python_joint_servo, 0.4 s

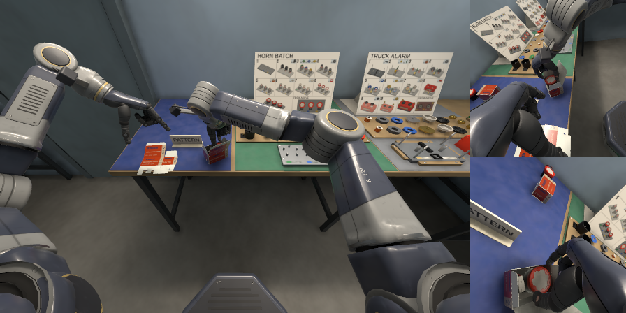R joints -5 96 -86 61 62 -89 71, 576 68 63, -10 -4 -99, 99 -13 -9, 34, tips 16 13 124, 15 79 126, 6 45 63, -10 43 56, -22 41 51. L joints 52 90 -59 61 116 -103 -31, 502 269 163, -32 -20 -93, -53 85 0, 71, tips 15 12 123, 15 -105 124, 6 -43 75, -10 -40 66, -21 -39 60. Torso joints 402. Base. Head 0 46. Camera 114 2 463, 70 0 -72, 0 -100 0
right.servo_j([-0.079, 1.675, -1.500, 1.073, 1.085, -1.559, 1.238])
right.gripper.move(0.034)
right.move_thumb(0.016, 0.013, 0.124)
right.move_index(0.015, 0.079, 0.126)
right.move_middle(0.006, 0.045, 0.063)
right.move_ring(-0.010, 0.043, 0.056)
right.move_little(-0.022, 0.041, 0.051)
left.servo_j([0.899, 1.573, -1.030, 1.056, 2.031, -1.790, -0.533])
left.gripper.move(0.071)
left.move_thumb(0.015, 0.012, 0.123)
left.move_index(0.015, -0.105, 0.124)
left.move_middle(0.006, -0.043, 0.075)
left.move_ring(-0.010, -0.040, 0.066)
left.move_little(-0.021, -0.039, 0.060)
torso.move(0.402)
base.move(0.000, 0.000, 0.000)
head.move(0.001, 0.798)

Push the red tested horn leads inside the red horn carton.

right.servo_j([-0.086, 1.689, -1.487, 1.058, 1.094, -1.574, 1.221])
right.gripper.move(0.027)
right.move_thumb(0.015, 0.019, 0.124)
right.move_index(0.015, 0.076, 0.126)
right.move_middle(0.006, 0.044, 0.075)
right.move_ring(-0.010, 0.040, 0.066)
right.move_little(-0.022, 0.039, 0.060)
left.servo_j([0.900, 1.573, -1.030, 1.058, 2.031, -1.790, -0.532])
left.gripper.move(0.072)
left.move_middle(0.007, -0.043, 0.075)
left.move_ring(-0.010, -0.040, 0.065)
head.move(0.004, 0.798)
